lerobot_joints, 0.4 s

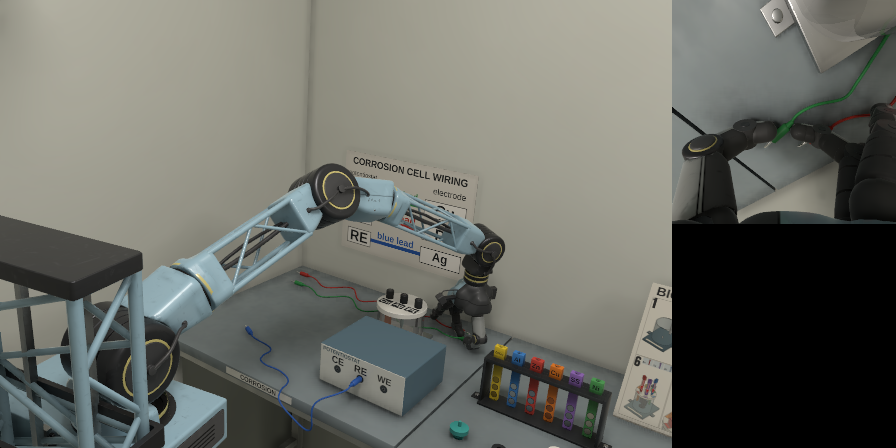R joints 11 67 -32 55 40 65 -86, 897 -346 805, 9 8 -99, 72 69 12, 16, tips 0 -21 157, 30 115 165, 0 18 160, -30 115 165. Torso joints 434. Base. Camera -601 -666 1597, 86 40 -31, 44 -90 5
{"j1.pos": 10.6, "j2.pos": 66.9, "j3.pos": -32.4, "j4.pos": 55.1, "j5.pos": 40.2, "j6.pos": 64.7, "j7.pos": -86.5, "grip.pos": 11, "thumb_x.pos": 0.0, "thumb_y.pos": -21.0, "thumb_z.pos": 157.0, "index_x.pos": 30.3, "index_y.pos": 114.7, "index_z.pos": 165.2, "middle_x.pos": 0.0, "middle_y.pos": 18.4, "middle_z.pos": 159.5, "ring_x.pos": -30.3, "ring_y.pos": 114.7, "ring_z.pos": 165.2, "t1.pos": 434.2, "forward.pos": 0.0, "left.pos": 0.0, "turn_left.pos": 0.0}

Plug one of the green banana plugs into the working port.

{"j1.pos": 10.6, "j2.pos": 66.9, "j3.pos": -32.3, "j4.pos": 55.1, "j5.pos": 40.3, "j6.pos": 64.7, "j7.pos": -86.5, "grip.pos": 14, "thumb_x.pos": 0.0, "thumb_y.pos": -24.3, "thumb_z.pos": 158.9, "index_x.pos": 30.3, "index_y.pos": 124.8, "index_z.pos": 156.4, "middle_x.pos": 0.0, "middle_y.pos": 20.0, "middle_z.pos": 160.4, "ring_x.pos": -30.3, "ring_y.pos": 124.8, "ring_z.pos": 156.4, "t1.pos": 434.0, "forward.pos": 0.2, "left.pos": 0.0, "turn_left.pos": 0.0}
